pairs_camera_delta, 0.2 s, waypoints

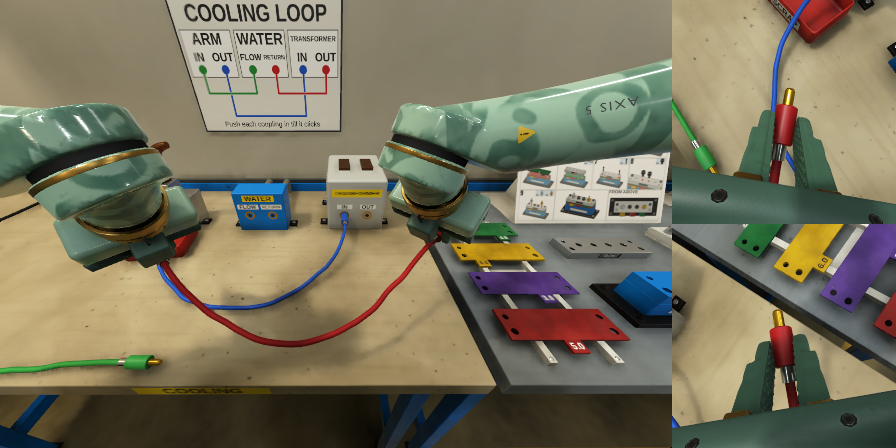R 173 14 377, 42 39 82, 72 40 -57, 17. L -266 42 335, -42 42 80, 71 -40 58, 17. Base. Head 0 35. Camera 376, 0 -81 -58

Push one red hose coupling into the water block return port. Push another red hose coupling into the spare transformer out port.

R: position x=+0 y=+0 z=+0 grip=-17 | L: position x=+0 y=+0 z=+0 grip=-17 | base forward=+11 left=-51 turn_left=+0.0 | head pan=+0.1 tilt=-0.1
